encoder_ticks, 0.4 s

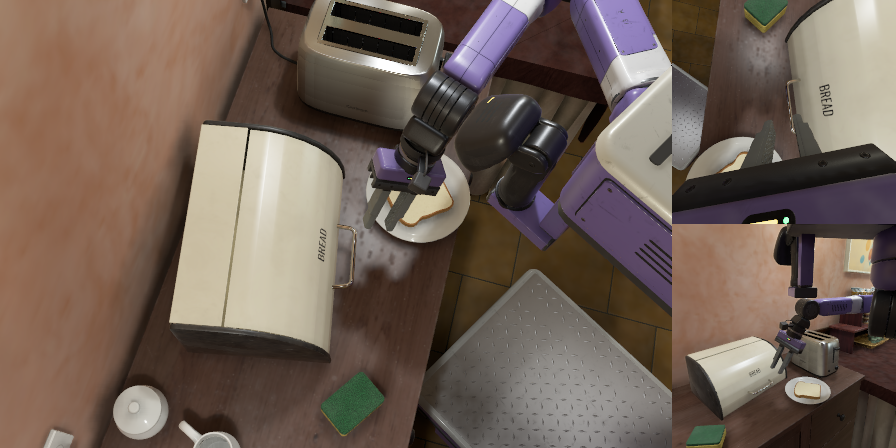R joints 39 89 -95 141 82 -62 142, 588 244 140, -4 44 -90, 64 70 32, 28. Torso joints 422. Camera 328 632 1266, 25 -27 -93, -69 -73 3
2490,3056,970,3647,2983,1344,3659,28,422

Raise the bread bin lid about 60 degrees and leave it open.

2496,2996,916,3651,2879,1362,3723,28,423
